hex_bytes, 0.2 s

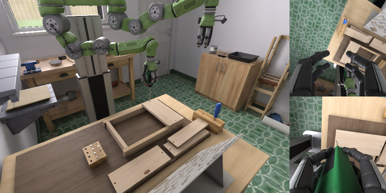R 33 452 954, -1 100 -2, 69 -1 -72, 19, tips 20 -17 144, 18 18 146, -18 16 145, -18 -17 145. L 335 185 884, 0 100 0, -52 0 -85, 42, tips 18 29 147, 18 -29 147, -18 -29 146, -18 28 146. Base. Camera 700, -1 52 86, 100 1 0

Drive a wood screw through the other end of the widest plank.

7FC7FD7FF800800800F838008008008008008008008008008008008007FB8037FE800800800AB0800800800800800800800800800800800800800800800
